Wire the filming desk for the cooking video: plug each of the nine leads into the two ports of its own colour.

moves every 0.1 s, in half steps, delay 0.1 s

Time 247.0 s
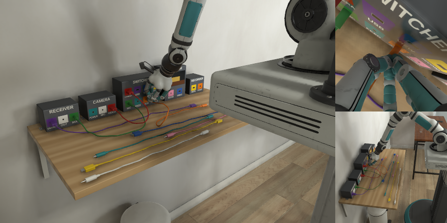C522 R482587516456583534585527545000t500496646i506502650m500508650r491508647l490494647e539448450

R498498507
R500498503i446514436m471453436r531462445l545520443
R500498500t500525477i456510458m477462457r525470462l537517461
Rt500502494i481502483m493485484r511490488l513508487
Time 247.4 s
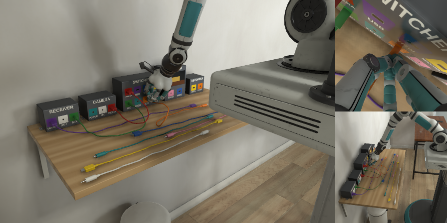C522 R482587516456583534585527545000t500496646i506502650m500508650r491508647l490494647e539448450

Rt500484501i512493496m510508497r498508499l491501498
Rt500483502i515492497m512511498r496511500l488500499
Rm511509499r496511501l490500501
Rm507505500r497506501
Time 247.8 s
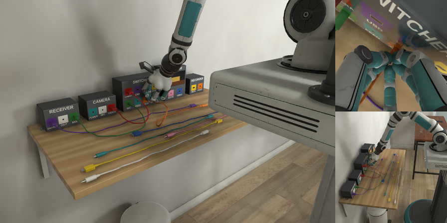C522 R482587516456583535585527544014t500485645i512497646m506512646r490512645l485494645e539448450

Ri509496502r499502501
R501496501t500499500i509496503
R503496500i510495504
R503492497i511495504
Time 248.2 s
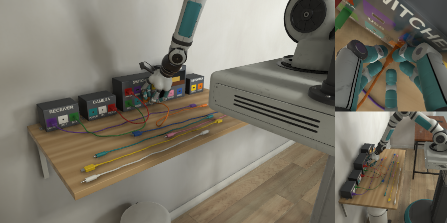C522 R482587516456583535585527544028t500478647i515496644m512517646r487518647l479493647e539448450

R507488493i512495504
R510482491t500501500i507498503r500499500l501500500
R518472487i504499502r501499500
R524466482499504501500i500501501
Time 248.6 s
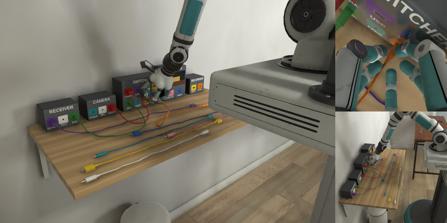C522 R483585515456583535585527544028t500478647i523492647m513517646r487518647l479493647e540446449

R531466481497510505500i497501499
R534470484495516512500i496502499
R536480489493526517500
R537488494493532519500
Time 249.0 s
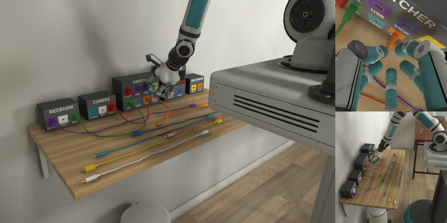C522 R489578511454581536587532538026t500479647i522493647m513517646r488517647l480493647e544439445

R536494495497534518500
R534496496500536516500
R533500498503536513500
R531500499506536510500
